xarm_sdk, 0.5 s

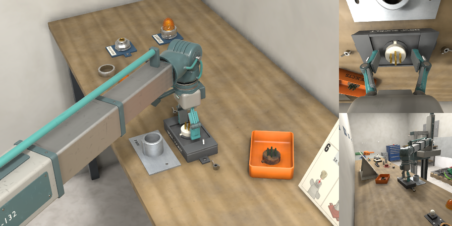R 537 -678 47, 0 0 -100, 100 0 0, 70. Base. Camera -614 -218 971, 77 -27 -57, -38 -92 -7
arm.set_servo_cartesian([536.6, -678.1, 47.5, 179.9, 0.1, 89.9])
arm.set_gripper_position(619)
base.move(0.0, 0.0, 0.0)

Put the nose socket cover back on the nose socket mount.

arm.set_servo_cartesian([536.7, -638.6, 85.9, 180.0, 0.1, 90.0])
base.move(-0.1, 0.0, 0.0)
